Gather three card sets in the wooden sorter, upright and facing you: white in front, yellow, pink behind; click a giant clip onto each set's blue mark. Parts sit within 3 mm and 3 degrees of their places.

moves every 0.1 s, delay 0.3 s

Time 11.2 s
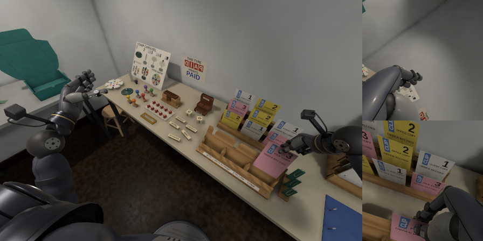C547 R601619321459591505568527568000t515539625i524551626m506553625r490541559l478541554e627593227 L429561351574483566568513427096t515512623i521394624m504394625r487393622l472396602e423632248

R495511494
R497506496
R499502499
hold
Ri500498499r500501500
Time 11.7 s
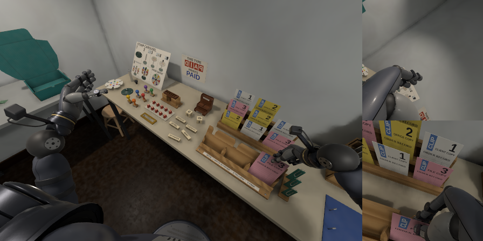C547 R597631317461592506569525568000t515539625i524551626m506553625r490541559l478541554e626595221 L429561351574483566568513427096t515512623i521394624m504394625r487393622l472396602e423632248

R500500500t501505499m500498499
R501501501t500502500i500499500m500499500r500501500
R502501502t500499500i500502501m500501500r500499500
R502501503t500499499i501505501m500503500r500499500
R502500503t500497500i501508502m500504500
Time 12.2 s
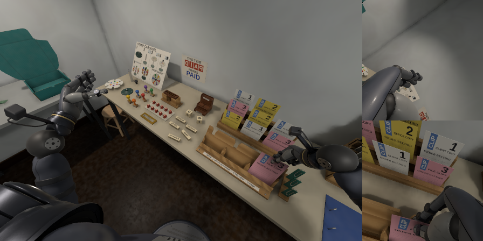C547 R597632316461592506569525568000t515538625i524549625m506553625r490542559l478541553e626596221 L429561351574483566568513427096t515512623i521394624m504394625r487393622l472396602e423632248

R502498502t500496500i499505500m500505500
R502495502t500495500i499509500m500506500r500500502l500499502
R503490503r500498503l500499504
R504484506i500504499r500498503
R508478516501500499500r500499503l501499504
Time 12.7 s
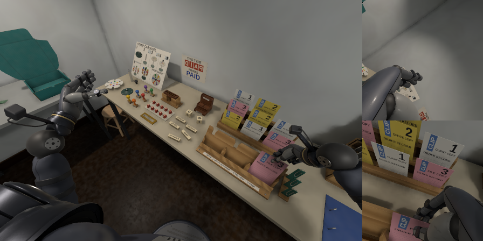C547 R598631318461592506569525568007t515535625i524556627m506558625r490541559l478541553e625596221 L429561351574483566568513427096t515512623i521394624m504394625r487393622l472396602e423632248

R511475527502499499500
R510477538504499498500r500500502
R506479545505498496500r500500502
R504480547506498495500r500501501
R503480547507498496500r500501501
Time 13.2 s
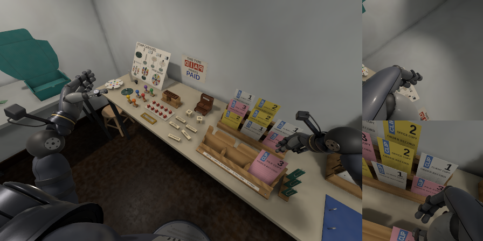C547 R602622325461592508569523569014t515532625i523561626m506561625r490539564l479539559e626595229 L429561351574483566568513427096t515512623i521394624m504394625r487393622l472396602e423632248

R503481547507498496500r500501501
R504481547506498495500
R504481547506498495500
R504481547507498496500
R505482546507498496500
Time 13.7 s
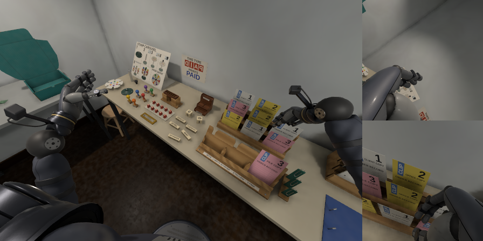C547 R605610353468593517567510574014t515532625i523561625m506561625r490540566l479539559e620594250 L429561351574483566568513427096t515512623i521394624m504394625r487393622l472396602e423632248

R508485544506498496500
R512493537504499497500
R514502527
R510513515e496496507
R505521506501500500500
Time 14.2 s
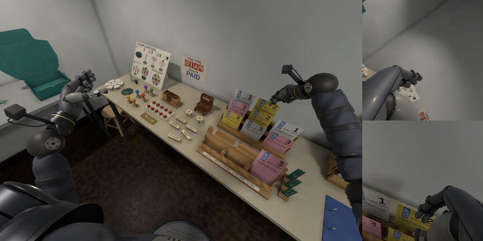C547 R607602375474593524564498577014t515532625i523561625m506561625r490540566l479539559e612588270 L429561351574483566568513427096t515512623i521394624m504394625r487393622l472396602e423632248

R503522501
R501518500
R500510500
hold
hold
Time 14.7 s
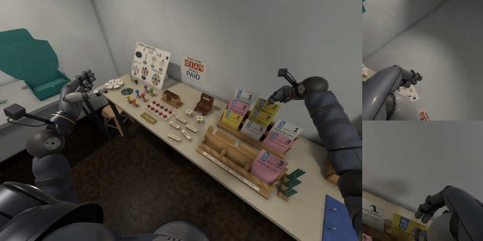C547 R612608383474593525563496577014t515532625i523561626m506561625r490540566l479539559e608586274 L429561351574483566568513427096t515512623i521394624m504394625r487393622l472396602e423632248

hold
Rt500505500i500496500m500496500
Rt500506500i500495500m500495500
Ri500494500m500495500
Rt500505500i500494500m500495500
Rt500505500i500494500m500495500
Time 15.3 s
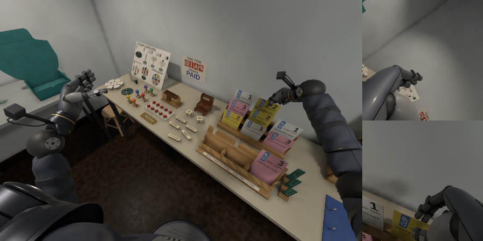C547 R612611383475593526564496577013t515533625i523561626m506561625r490540566l479539559e608587273 L429561351574483566568513427096t515512623i521394624m504394625r487393622l472396602e423632248

Rt500505500m500495500
R500498500t501504499i500497499m500498499
R500492500t501507497i499497498r500500497l500501498
R500483500l501500497
R500469500t500508498i499495499m500496499r500500497
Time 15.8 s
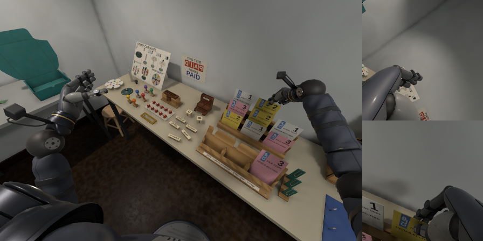C547 R612611383475593526564496577000t515539625i524553626m506553626r490540566l479539559e608587273 L429561351574483566568513427096t515512623i521394624m504394625r487393622l472396602e423632248

R500458500i499494499r500500497l500500498
R501452501
R500454499m499496498r500501498l500501498
R498464490499500501500
R496476479498500501500
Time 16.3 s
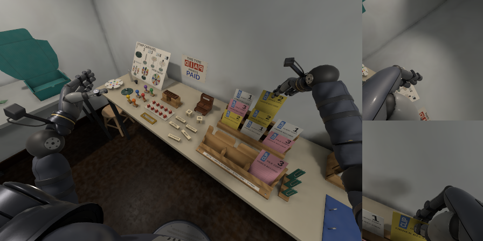C547 R612596383475593526564496577000t515540625i524552626m507553626r490540562l479539556e609582276 L429561351574483566568513427096t515512623i521394624m504394625r487393622l472396602e423632248

R495491465496500502500t501508497i499497498r500501498l500501499
R493504455495500503500e520511472
R491510450494499503500
R490512449494499503500
R490512449494500504500
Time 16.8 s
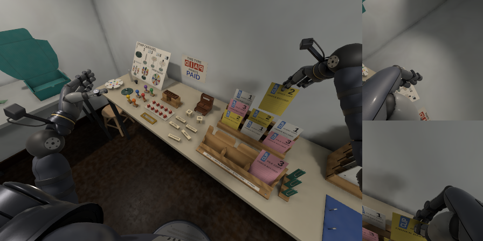C547 R610583372473594522564500577000t515540625i524552626m506553626r490541560l479540554e613577274 L429561351574483566568513427096t515512623i521394624m504394625r487393622l472396602e423632248

R490512450493500504500
R490512449493499503500
R490512449494499503500
R491511451494500504500
R491510454494500504500
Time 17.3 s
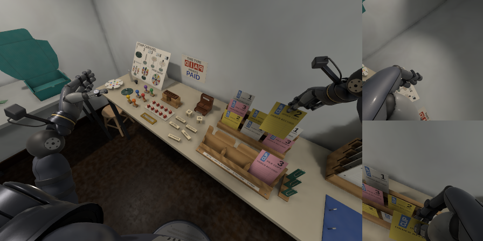C547 R604589345468594513564512576000t515540625i524552625m506553626r490542559l478541554e622585256 L429561351574483566568513427096t515512623i521394624m504394625r487393622l472396602e423632248

R493508465495499502500
R495505478496499501500
R498503490
R499502497499500501500
hold
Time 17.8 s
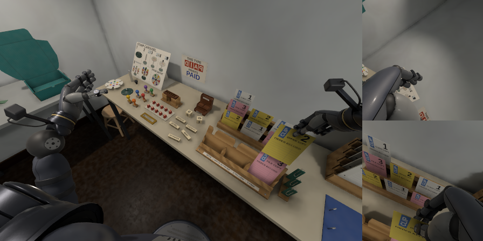C547 R600593323464593505563520575000t515540625i524552625m506553626r490542559l478541554e628587239 L429561351574483566568513427096t515512623i521394624m504394625r487393622l472396602e423632248

hold
R502507502500501501500
R505517504499501501500
R506530506499502502500
R505540505500503501500
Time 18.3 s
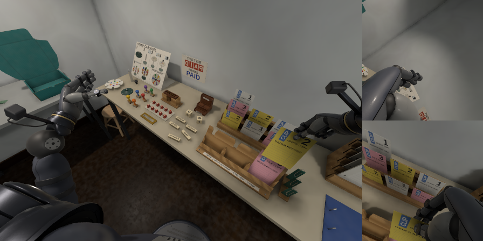C547 R600594320463593503562522575000t515540625i524552625m506553626r490542559l478541554e628587237 L429561351574483566568513427096t515512623i521394624m504394625r487393622l472396602e423632248

R498543496502502499500e498510476
R490540486504501497500
R486536482505501496500
R485534482505500496500
R488528486504500497500
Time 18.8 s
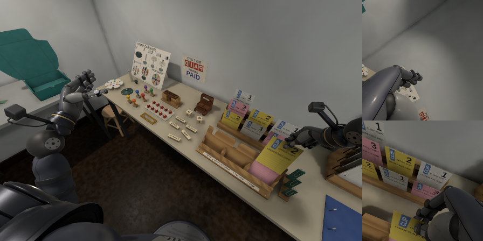C547 R600613321462592505565522573000t515540625i524552625m506553626r490542559l478541554e627592230 L429561351574483566568513427096t515512623i521394624m504394625r487393622l472396602e423632247

R491521490503500498500
R494515493
R495512494501500499500
R497507497
hold
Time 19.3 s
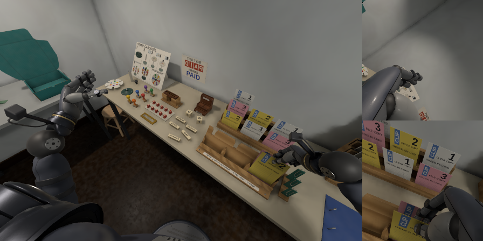C547 R595627314467594512566514574000t515540625i524552625m506553626r490542559l478541554e625596216 L429561351574483566568513427096t515512623i521394624m504394625r487393622l472396602e423632247

R500500500
hold
Rt501506498i500497499
R501500501t500502500i500499500m500499500
R502501502t500499500i500501500m500501500
R502501503t500498500i500502500m500502500
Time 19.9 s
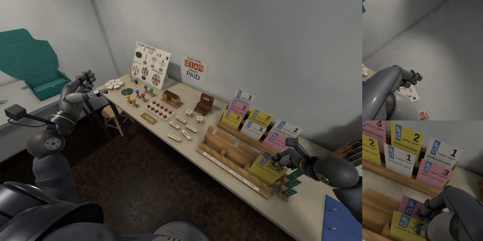C547 R593631312468594513566512574000t515540625i524552625m506553626r490542559l478541554e625597214 L429561351574483566568513427096t515512623i521394624m504394625r487393622l472396602e423632247

R502500503t500497500i500504500m500504500
R502498502t500496500i500505500m500505500
R502495502t500494500i500507500m500507500r500500502l500499502
R503490503r500500503l500498503
R504485507r500500504
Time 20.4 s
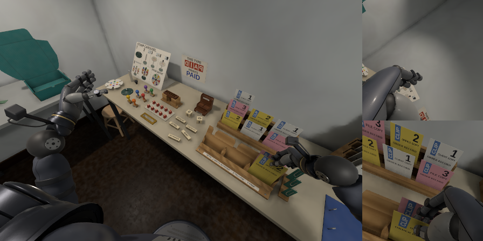C547 R594631313468594513566512574002t515538625i524554626m506555626r490542559l478541554e625597215 L429561351574483566568513427096t515512623i521394624m504394625r487393622l472396602e423632247

R507480517r499500503l501499503
R507476529501500500500
R501479540502500499500r500500502
R494484546503499499500l500500502
R490487549503499499500
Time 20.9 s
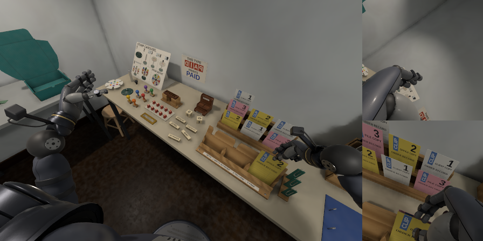C547 R596625318468594513566512574015t514532625i524561626m506562626r490541563l478539557e625596220 L429561351574483566568513427096t515512623i521394624m504394625r487393622l472396602e423632248

R490487549503500499500r500499501
R490486548504500499500
R490486548504500499500r500499501
R490487549504499498500
R490487549504499498500
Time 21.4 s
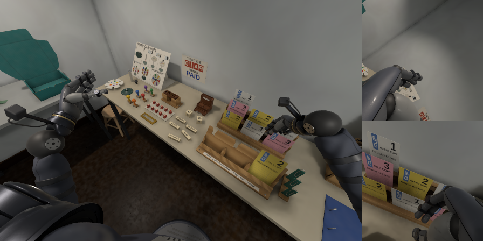C547 R594615344469593517565508575015t515532625i524561626m506562626r490541565l479539560e618600244 L429561351574483566568513427096t515512623i521394624m504394625r487393622l472396602e423632247

R490487548503500499500
R490486548504500499500e480483538
R490487548504500499500
R491487548504500499500
R493488548504500499500
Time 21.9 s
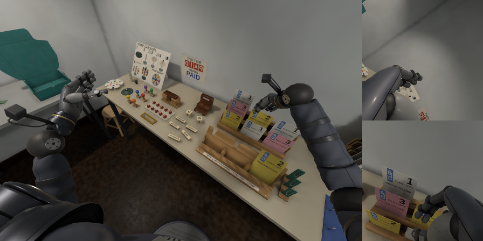C547 R588607371471593522564502577015t515532625i524561626m506562626r490540566l479539560e607596268 L429561351574483566568513427096t515512623i521394624m504394625r487393622l472396602e423632247

R496490547503500499500
R504496539
R510504528502500500500
R510514516
R507521507
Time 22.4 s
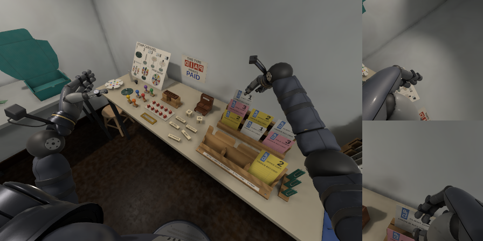C547 R584601397472592526563497577015t515532625i524561626m506562626r490540566l479539560e594584287 L429561351574483566568513427096t515512623i521394624m504394625r487393622l472396602e423632247

R504523501
R501519500
R500510500
hold
hold
